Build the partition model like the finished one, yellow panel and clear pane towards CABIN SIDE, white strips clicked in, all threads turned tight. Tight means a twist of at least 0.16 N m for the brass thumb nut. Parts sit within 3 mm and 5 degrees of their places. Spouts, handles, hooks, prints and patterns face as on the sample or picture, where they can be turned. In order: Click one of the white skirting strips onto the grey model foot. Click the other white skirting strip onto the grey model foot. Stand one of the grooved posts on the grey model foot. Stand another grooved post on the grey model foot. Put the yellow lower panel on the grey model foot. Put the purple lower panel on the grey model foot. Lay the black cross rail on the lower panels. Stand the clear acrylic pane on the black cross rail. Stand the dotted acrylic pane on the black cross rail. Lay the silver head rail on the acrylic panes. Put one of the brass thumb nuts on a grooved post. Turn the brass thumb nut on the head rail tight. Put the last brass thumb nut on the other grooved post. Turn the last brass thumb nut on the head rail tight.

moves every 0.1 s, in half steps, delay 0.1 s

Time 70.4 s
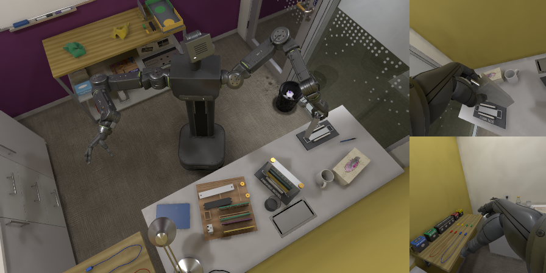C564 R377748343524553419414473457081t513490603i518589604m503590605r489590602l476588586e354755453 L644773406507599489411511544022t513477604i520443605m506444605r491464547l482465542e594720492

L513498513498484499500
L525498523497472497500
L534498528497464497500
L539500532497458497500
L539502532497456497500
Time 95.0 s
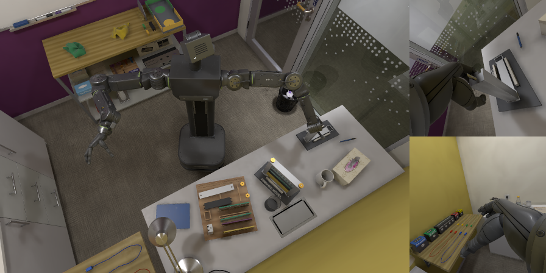C564 R377749343524553419414473457081t513490603i518589604m503590605r489590602l476588586e354755453 L668839423499599510429506430029t512478602i524439606m501434604r491464547l483468545e613756453

hold
hold
L500498503500512500500
L501498506500522500500
L499498507500530500500
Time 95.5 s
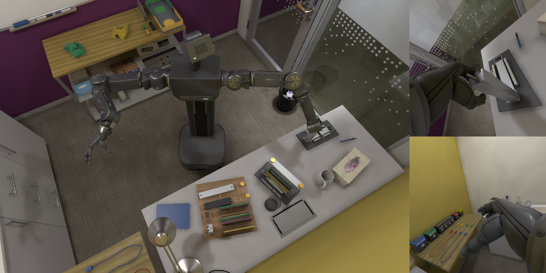C564 R377749343524553419414473457081t513490603i518589604m503590605r489590602l476588586e354755453 L668839423499599510427506432031t512477602i524439606m501428604r491464547l483468545e613756454

L499498507500532500500
L499498507500532500500
L498498509500532500500
L500498510500532500500
L500498510500534500500
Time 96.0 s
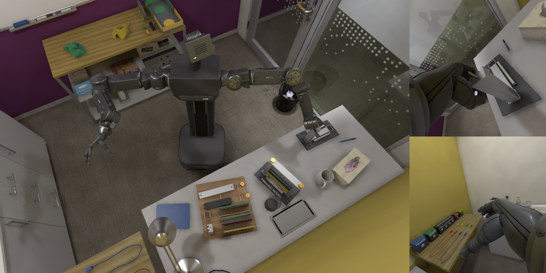C564 R377749343524553419414473457081t513490603i518589604m503590605r489590602l476588586e354755453 L668839424502599510413507450031t512477602i524439606m501428604r491464547l483468545e613751457

L501498508500534500500
L501498508500534500500
L501498508500532500500
L500498510500530500500
L499498507500522500500
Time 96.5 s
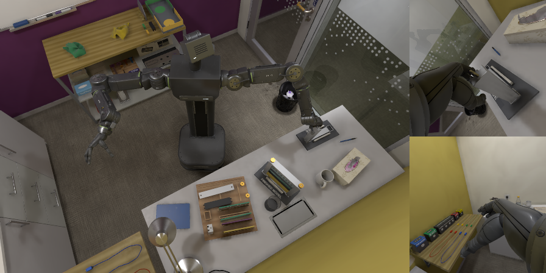C564 R377749343524553419414473457081t513490603i518589604m503590605r489590602l476588586e354755453 L669839426504599510405507470031t512477602i524440606m501428604r491464547l483468545e612746460

hold
hold
hold
hold
L502498504500510500500
L502498507500520500500e499494514
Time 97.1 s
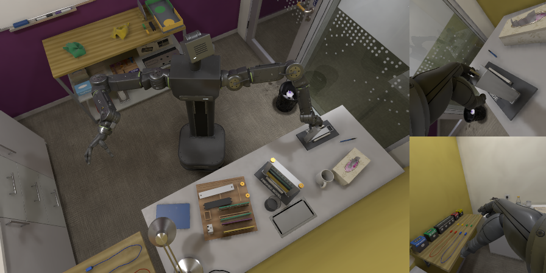C564 R377749343524553419414473457081t513490603i518589604m503590605r489590602l476588586e354755453 L669839426505599509402506480031t512477602i524440606m501428604r491464547l483468545e612744461

L504498508500528500500
L504498508500530500500
L504498508500532500500
L502498507500532500500t499502501m501500500
L502498510500530500500t499505502m501500501
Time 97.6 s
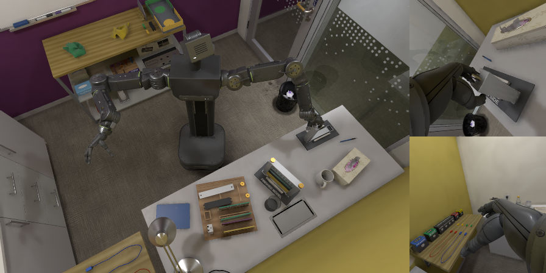C564 R377749343524553419414473457081t513490603i518589604m503590605r489590602l476588586e354755453 L670839427506599508400506500031t512477602i524439606m501428604r491464547l483468545e611742464

L504498508498530499500t499507502m502500501
L504500508497530500500t499506501
L504498508499532502500
L504498508500532500500
L504498508500530500500t500502501
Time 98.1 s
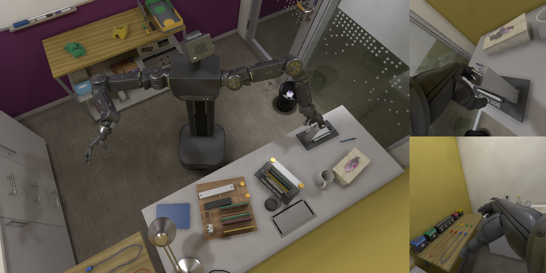C564 R377749343524553419414473457081t513490603i518589604m503590605r489590602l476588586e354755453 L671839429508600506403506522039t511484604i524439606m503428605r491464547l483468545e610740466

L505500507500530500500
L505500507500528500500
L503498505500520500500
hold
hold
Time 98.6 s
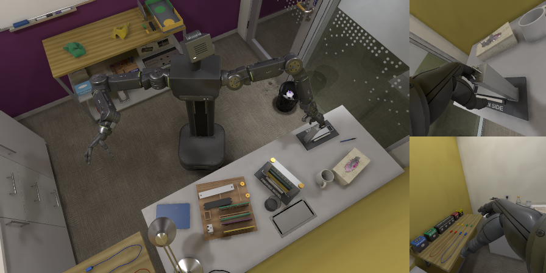C564 R377749343524553419414473457081t513490603i518589604m503590605r489590602l476588586e354755453 L672839430509599505409506540040t511486605i524439606m503428605r491464547l483468545e610740469

hold
hold
L502498504t502505500i497491500m502502501r500502508l500500503
L506498505t502506500m502501501
L509498508i497492499m502501500
L512494510i498497500r500500502
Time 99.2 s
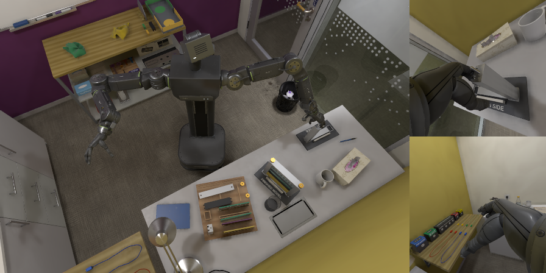C564 R377749343524553419414473457081t513490603i518589604m503590605r489590602l476588586e354755453 L673839430509599505409506541048t512490605i522431606m505429606r492466554l482468548e610740469

L516482515i499499500r500500501l500499501
L519466521r500500501
L518438520
L511412514l500500501
L502388501498502499500l500500501
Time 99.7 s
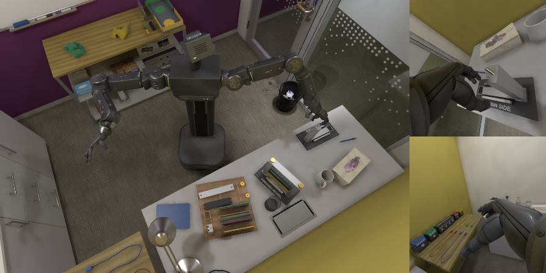C564 R377749343524553419414473457081t513490603i518589604m503590605r489590602l476588586e354755453 L676832433509600505409506541050t512492605i520429606m505429605r492466555l482467549e609737468

L487380484497506497500
L467400452494510498500
L444430423494516498500
L432462403493518496500e483470499
L425482395493520496500
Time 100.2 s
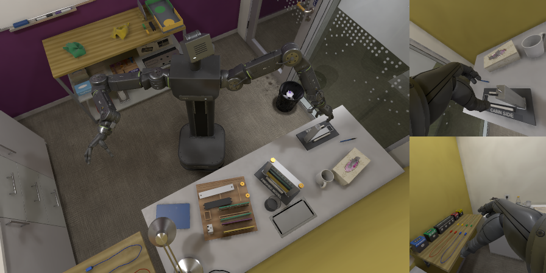C564 R377749343524553419414473457081t513490603i518589604m503590605r489590602l476588586e354755453 L671812425511599502412509546050t513492605i520429606m505429605r492466555l482468550e602720465

L424494391491522495500
L422498390491522495500
L420498389491522495500
L419498390491522495500
L421500391491522495500
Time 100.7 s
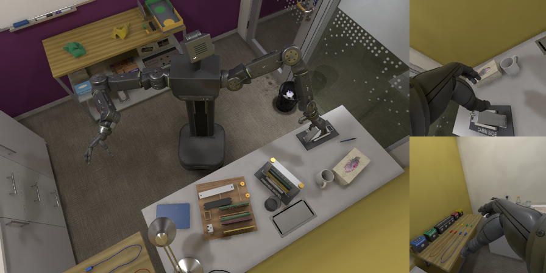C564 R377749343524553419414473457081t513490603i518589604m503590605r489590602l476588586e354755453 L657811403514599495419514557050t513492605i520429606m505429605r492466555l482468550e603720465

L422498390490520497500
L422498390488520496500
L422498390488522496500
L421500391491522495500e520550462
L424498391491522495500
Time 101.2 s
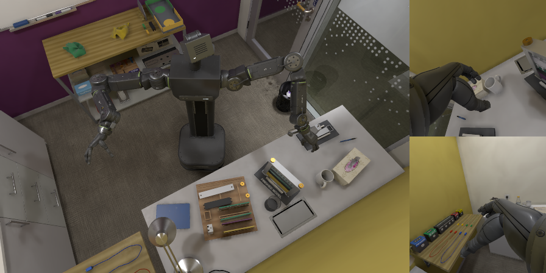C564 R377749343524553419414473457081t513490603i518589604m503590605r489590602l476588586e354755453 L639811377516598486430522568050t513492605i520429606m505429605r492466555l482468550e607728461

L422500390491520495500
L422500390491520495500
L422500390489522494500
L424498391488522496500
L425498392488522496500
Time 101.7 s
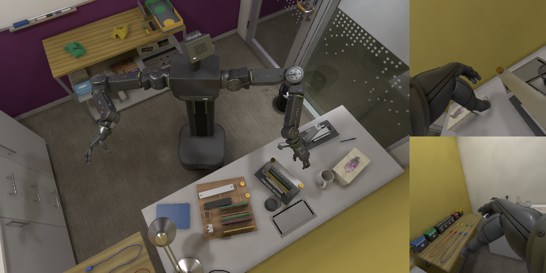C564 R377749343524553419414473457081t513490603i518589604m503590605r489590602l476588586e354755453 L623811353518596478443528577050t513492605i520429606m505429605r492466555l482468550e611745451

L425498392490520497500
L424500394491520495500
L426500398491520495500
L434500413491518495500
L449498433493514496500
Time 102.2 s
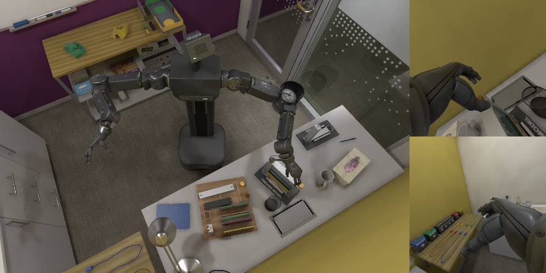C564 R377749343524553419414473457081t513490603i518589604m503590605r489590602l476588586e354755453 L608811330516594470455534582050t513492605i520429606m505429605r492466555l482468550e608778439

L468498461
hold
L495498496
hold
hold
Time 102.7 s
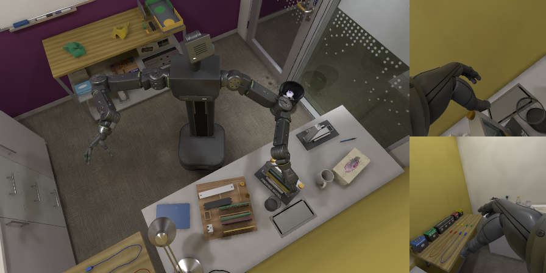C564 R377749343524553419414473457081t513490603i518589604m503590605r489590602l476588586e354755454 L603811323516593467459537584050t513492605i520429606m505429605r492466555l482468550e603785431

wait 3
L502500504
hold
L503498503
hold
hold
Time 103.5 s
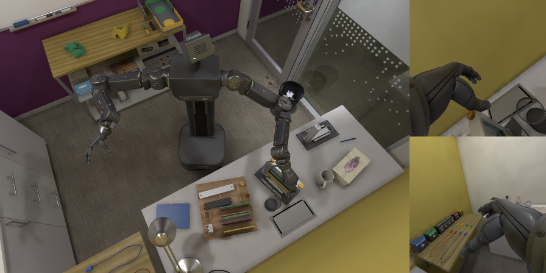C564 R377749343524553419414473457081t513490603i518589604m503590605r489590602l476588586e354755454 L603811323516593467459537584050t513492605i520429606m505429605r492466555l482468550e603785431

hold
B500499500
B504494500
B511484500
B519472500
B526462500
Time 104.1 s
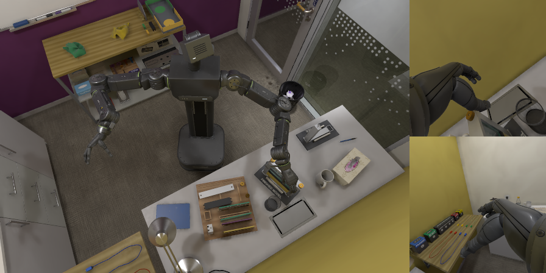C564 R376748342524553418414473457081t513490603i518589604m503590605r489590602l476588586e351755452 L602811322516593467459537583050t513492605i520429606m505429605r492466555l482468550e599785429

B531455500
L493498499 B534451500
B535449500
B533451500
B530455500
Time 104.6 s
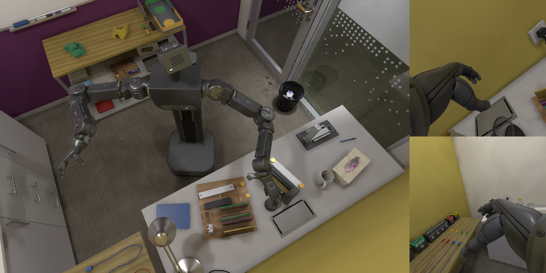C564 R349749325524553419414474457081t513490603i518589604m503590605r489590602l476588586e327755436 L575811306516593467459537584050t513492605i520429606m505429605r492466555l482468550e575785414

B525462500
B519472500
L506500505500500500500 B512483500
hold
hold
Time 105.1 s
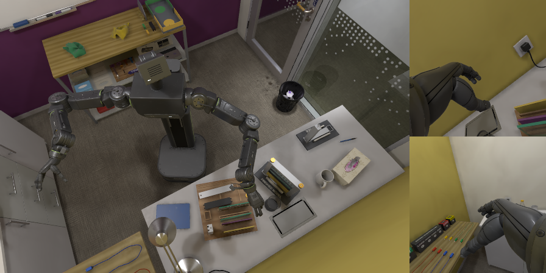C564 R329749314525553419414474457081t513490603i518589604m503590605r489590602l476588586e308755425 L556811294517593467459537584050t513492605i520429606m505429605r492466555l482468550e556785403

hold
hold
hold
hold
hold
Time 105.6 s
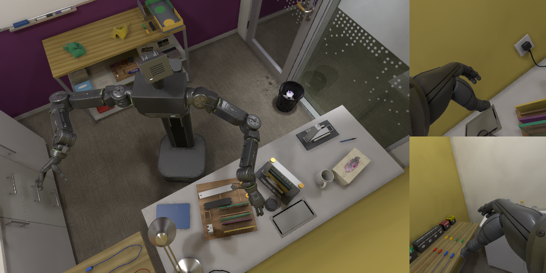C564 R331748315524553419414473457081t513490603i518589604m503590605r489590602l476588586e308755425 L557811295516593467459537584050t513492605i520429606m505429605r492466555l482468550e556785403

hold
hold
hold
hold
hold
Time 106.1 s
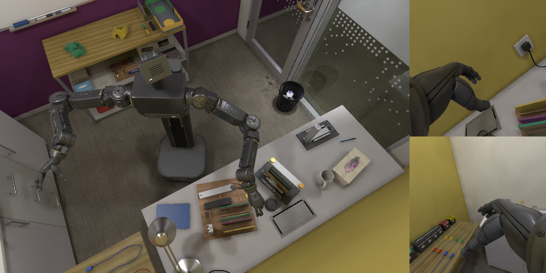C564 R331748315524553419414473457081t513490603i518589604m503590605r489590602l476588586e308755425 L557811295516593467459537584050t513492605i520429606m505429605r492466555l482468550e556785403

L478498495504504501500
L455498486509506502500
L421498474515512504500
L394498465518516507500
L376496459521518506500
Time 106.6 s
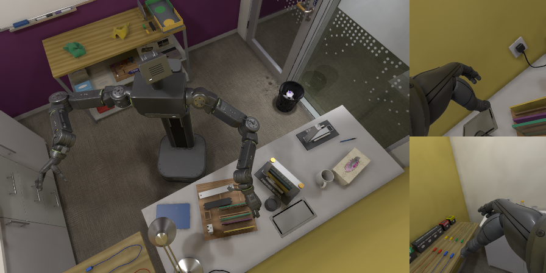C564 R331749314524553419414473457081t513490603i518589604m503590605r489590602l476588586e308755425 L551811293514595471461533586050t513492605i520429606m505429605r492466555l482468550e554787399

L368496457522520508500
L366494455525520507500
L366494455525520507500
L366496455525520507500
L368500457522520508500e416476419
